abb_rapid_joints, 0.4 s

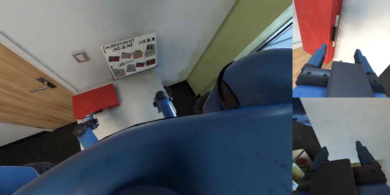R joints 1 -20 113 0 -93 -91, 309 -221 105, 0 0 -100, 100 0 0, 80. L joints 20 -23 120 10 -70 -111, 385 287 159, 47 0 -88, -88 0 -47, 80. Torso joints 839. Base. Head -22 66. Camera 85 -22 942, 38 -15 -91, -37 -93 0
T_ROB_R: MoveAbsJ [1.2,-19.9,112.6,-0.1,-93.0,-91.2], vmax, fine, tool0;
T_ROB_R: g_MoveTo 79.7;
T_ROB_L: MoveAbsJ [19.5,-23.0,119.8,9.5,-70.5,-110.5], vmax, fine, tool0;
T_ROB_L: g_MoveTo 79.5;
Set_torso [839.4];
Set_base [0.0,0.0,0.0];
Set_head [-22.0,66.0];

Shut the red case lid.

Stop;
